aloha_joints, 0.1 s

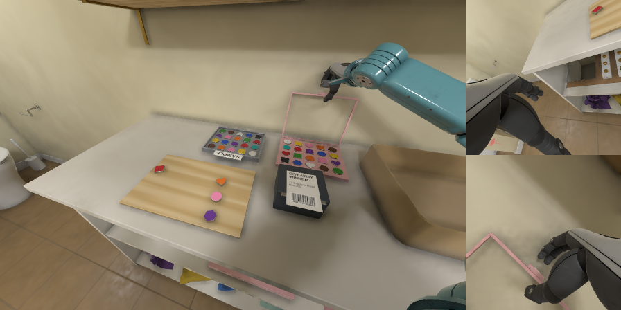R joints 107 83 -70 101 38 -65 55, 608 -575 218, 46 -31 -83, 69 -46 56, 50, tips 15 14 124, 24 79 125, 6 80 125. L joints 53 112 -30 141 81 -54 48, 418 363 83, 0 0 -100, -100 0 0, 96, tips 15 12 123, 21 -106 124, 4 -106 125. Torso joints 157. Base. Head -24 38. Camera 217 -35 380, 72 -32 -62, -41 -91 0
[0.932, 1.962, -0.529, 2.466, 1.420, -0.944, 0.837, 1.00, 0.015, 0.012, 0.123, 0.021, -0.106, 0.124, 0.004, -0.106, 0.125, 1.859, 1.449, -1.217, 1.764, 0.669, -1.134, 0.963, 0.52, 0.015, 0.014, 0.124, 0.024, 0.079, 0.125, 0.006, 0.080, 0.125, 0.157, 0.000, 0.000, 0.000, -0.421, 0.665]

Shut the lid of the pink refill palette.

[0.932, 1.962, -0.529, 2.466, 1.420, -0.944, 0.837, 1.00, 0.015, 0.012, 0.123, 0.021, -0.106, 0.124, 0.004, -0.106, 0.125, 1.849, 1.451, -1.221, 1.758, 0.652, -1.104, 0.972, 0.52, 0.015, 0.014, 0.124, 0.024, 0.079, 0.125, 0.006, 0.080, 0.125, 0.157, 0.000, 0.000, 0.000, -0.418, 0.663]
